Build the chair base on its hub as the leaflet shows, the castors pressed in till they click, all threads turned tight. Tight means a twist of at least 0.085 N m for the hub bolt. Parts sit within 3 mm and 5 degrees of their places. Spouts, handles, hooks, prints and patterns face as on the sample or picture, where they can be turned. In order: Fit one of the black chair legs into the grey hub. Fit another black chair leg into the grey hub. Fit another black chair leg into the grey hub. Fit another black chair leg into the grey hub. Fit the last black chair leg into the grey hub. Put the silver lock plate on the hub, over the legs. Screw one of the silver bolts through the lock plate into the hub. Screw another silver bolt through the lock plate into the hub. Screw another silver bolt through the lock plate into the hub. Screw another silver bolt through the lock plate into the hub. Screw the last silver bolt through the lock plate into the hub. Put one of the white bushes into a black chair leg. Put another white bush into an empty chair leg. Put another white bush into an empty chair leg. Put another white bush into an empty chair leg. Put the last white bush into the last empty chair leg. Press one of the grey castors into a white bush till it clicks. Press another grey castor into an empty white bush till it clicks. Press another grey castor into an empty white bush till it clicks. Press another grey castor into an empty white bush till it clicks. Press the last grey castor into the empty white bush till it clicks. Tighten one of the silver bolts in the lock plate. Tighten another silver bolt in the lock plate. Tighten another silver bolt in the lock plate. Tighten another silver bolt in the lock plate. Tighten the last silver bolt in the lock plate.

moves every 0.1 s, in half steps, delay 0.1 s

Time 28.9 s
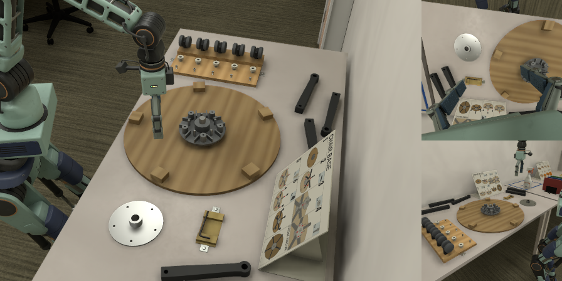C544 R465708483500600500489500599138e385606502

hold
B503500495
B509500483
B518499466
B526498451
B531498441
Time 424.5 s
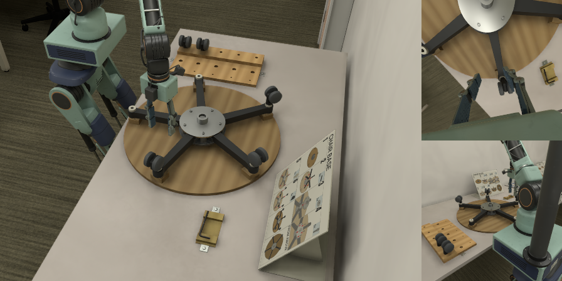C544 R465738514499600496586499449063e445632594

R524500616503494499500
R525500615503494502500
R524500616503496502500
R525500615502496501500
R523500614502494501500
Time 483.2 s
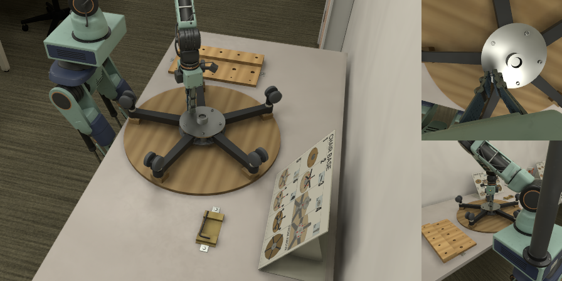C544 R486760559501600500533500406008e467646632

R500500500500516500500
R500500500500516500500
R500500500500516500500e506510506
R500500500500516500500
R500500500500516500500
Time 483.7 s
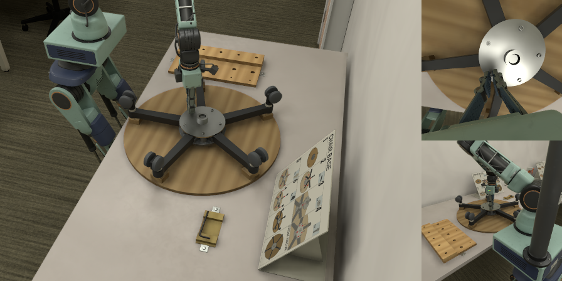C544 R486760559501600500520500402008e468647633

R500500500500516500500
R500500500500516500500
R500500500500514500500
R500500500500510500500
hold
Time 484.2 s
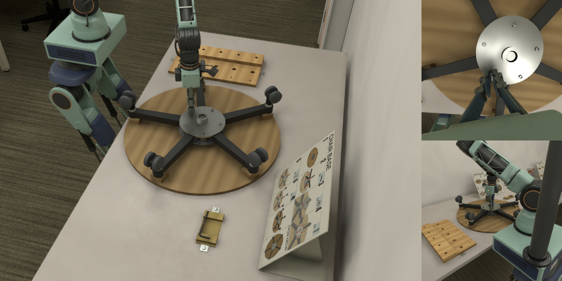C544 R486760559501600500507500400008e468648634

hold
R500500500500506500500
R500500500500512500500
R500500500500516500500
R500500500500516500500
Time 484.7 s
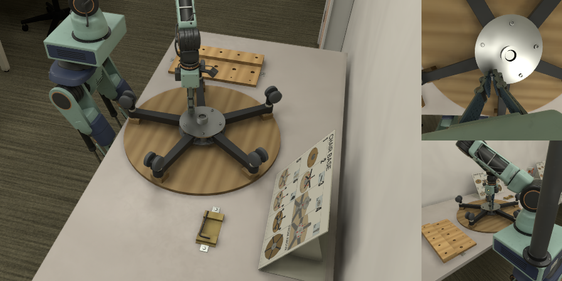C544 R486760559501600500501500400008e468649634

R500500500500516500500
R500500500500516500500
R500500500500516500500
R500500500500516500500
R500500500500516500500
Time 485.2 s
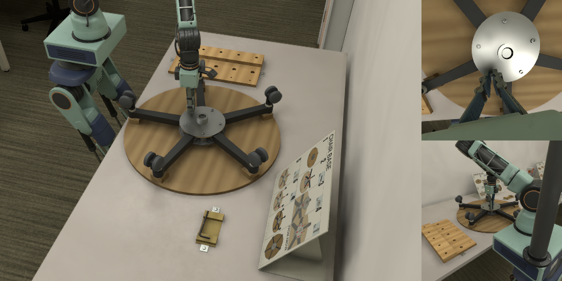C544 R486760559501600500488500401008e469649635

R500500500500514500500
R500500500500510500500
hold
hold
R500500500500506500500
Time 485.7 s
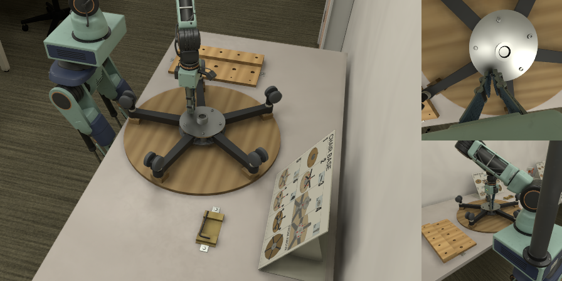C544 R486760559501600500480500402008e469650635

R500500500500512500500
R500500500502514501500e506512506
R500500500502514501500
R500500500500514500500
R500500500498514499500
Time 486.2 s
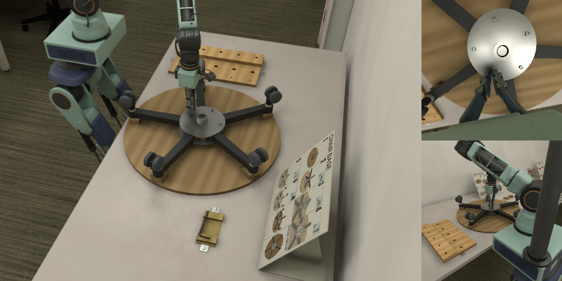C544 R486760559500600500472501404008e470652636

R500500500500510500500
hold
hold
R500500500500502500512
hold
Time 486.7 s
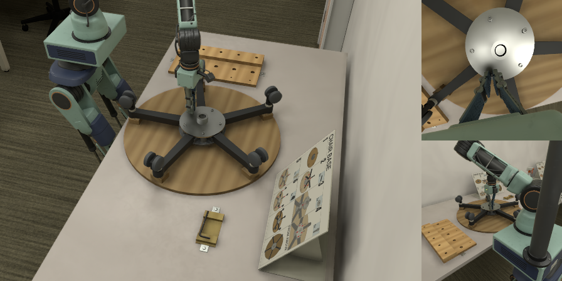C544 R486760559501600500466500406008e470652636

hold
hold
R499496502
R499482502
R499462502500500500540
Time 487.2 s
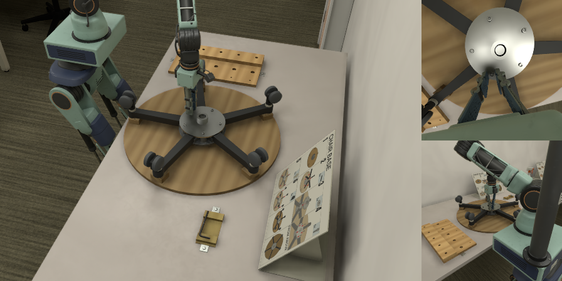C544 R486760559501600500465500406020e470652636

R486436510500500500540
R470418521500500500540
R458416533500500500540e461446544
R453426537501500503540
R463448529501500503530
